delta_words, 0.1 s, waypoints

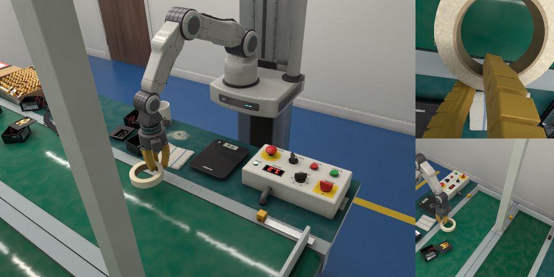R -210 711 910, 0 100 0, -98 0 18, 22. Camera 1557, -3 56 83, 100 6 0

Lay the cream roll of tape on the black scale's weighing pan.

R right 32 up 24 away 16 tipaway 0 close 9
